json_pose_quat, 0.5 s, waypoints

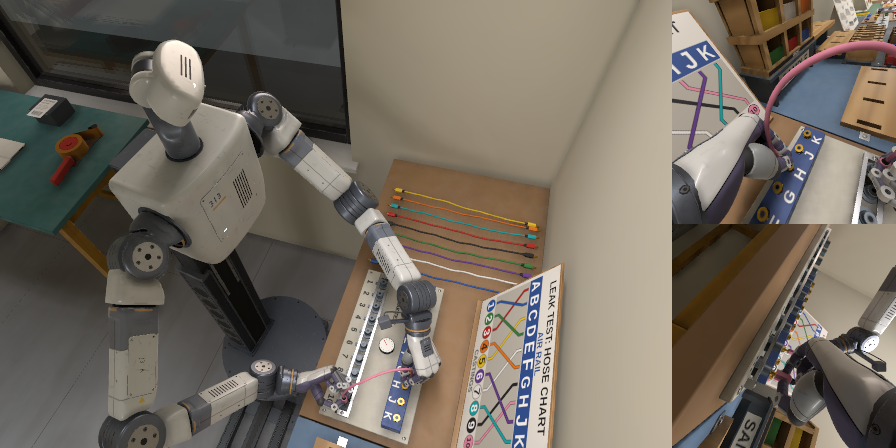R 498 -208 48, 94 -24 -26, 25 97 0, 1, tips 18 35 105, 19 57 107, 6 45 62, -10 43 56, -22 42 51. L 610 -109 90, -23 -36 -90, -84 54 0, 0, tips 14 -42 124, 17 -51 125, 6 -45 63, -10 -43 56, -22 -42 51. Base. Camera 684 -433 1203, -32 49 -81, 89 45 -8
{"right": {"position": [0.498, -0.208, 0.048], "rotation": [0.605, 0.102, 0.786, -0.077], "gripper": 0.001, "thumb": [0.018, 0.035, 0.105], "index": [0.019, 0.057, 0.107], "middle": [0.006, 0.045, 0.062], "ring": [-0.010, 0.043, 0.056], "little": [-0.022, 0.042, 0.051]}, "left": {"position": [0.610, -0.109, 0.090], "rotation": [0.193, 0.469, -0.855, 0.107], "gripper": 0.000, "thumb": [0.014, -0.042, 0.124], "index": [0.017, -0.051, 0.125], "middle": [0.006, -0.045, 0.063], "ring": [-0.010, -0.043, 0.056], "little": [-0.022, -0.042, 0.051]}, "base": [0.000, 0.000, 0.000]}

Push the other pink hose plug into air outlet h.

{"right": {"position": [0.499, -0.214, 0.033], "rotation": [0.603, 0.102, 0.788, -0.076], "gripper": 0.000, "thumb": [0.022, 0.059, 0.089], "index": [0.024, 0.034, 0.089], "ring": [-0.011, 0.044, 0.054]}, "left": {"position": [0.606, -0.112, 0.073], "rotation": [0.156, 0.474, -0.863, 0.082], "thumb": [0.016, -0.054, 0.120], "index": [0.019, -0.038, 0.121], "ring": [-0.010, -0.043, 0.057]}}
